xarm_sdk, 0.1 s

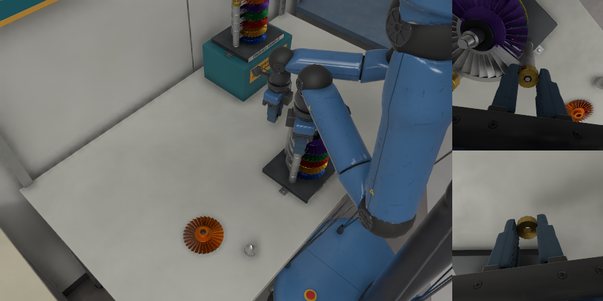R 465 -25 69, 0 0 -100, 17 -99 0, 26. L 283 111 190, 0 0 -100, -51 86 0, 26. Base. Camera -33 725 1004, 43 -45 -78, -73 -68 -1
right.set_servo_cartesian([464.6, -24.7, 69.3, -180.0, -0.1, 9.5])
right.set_gripper_position(237)
left.set_servo_cartesian([283.0, 110.8, 189.5, -179.9, 0.2, -149.5])
left.set_gripper_position(237)
base.move(0.0, 0.0, 0.0)

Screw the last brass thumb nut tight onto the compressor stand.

right.set_servo_cartesian([464.1, -24.5, 69.8, -180.0, -0.1, 9.5])
right.set_gripper_position(0)
left.set_servo_cartesian([281.5, 111.1, 189.4, -179.9, 0.2, -177.5])
left.set_gripper_position(3)
base.move(-0.2, 0.0, 0.0)
